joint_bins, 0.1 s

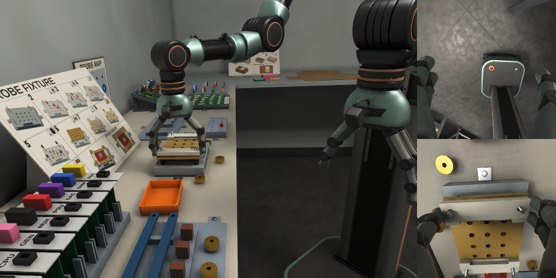R joints 33 0 56 0 -89 43, 589 -240 69, 0 0 -100, 73 -68 0, 106, tips 0 -64 146, 12 60 147, -12 60 146. L joints 13 -10 94 -10 -106 89, 484 183 114, 0 0 -100, 0 -100 0, 126, tips 0 75 145, 12 -74 147, -12 -74 147. Torso joints 880. Base. Camera 941 367 348, -56 -75 -35, -79 61 -5

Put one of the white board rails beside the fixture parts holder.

128 128 132 128 124 128 185 128 128 128 128 128 128 128 128 128 128 128 128 128 128 128 255 128 128 128 128 128 128 128 128 128 128 128 128 128
